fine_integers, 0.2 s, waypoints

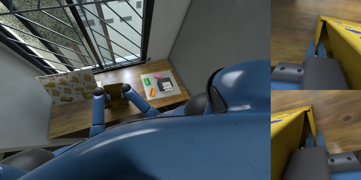R 404 -49 46, 1 0 -100, -14 -99 0, 10. L 430 137 51, 1 0 -100, -13 -99 0, 10. Base. Camera 86 -19 865, 43 -14 -89, -31 -95 0
40437,-4944,4590,-31331,2157,-161,986,43043,13730,5097,-31324,2102,-77,1035,0,0,0

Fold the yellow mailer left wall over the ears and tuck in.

40457,-5049,3766,-31349,2132,-62,684,43233,13657,4970,-31319,2104,28,2054,2,-7,-3
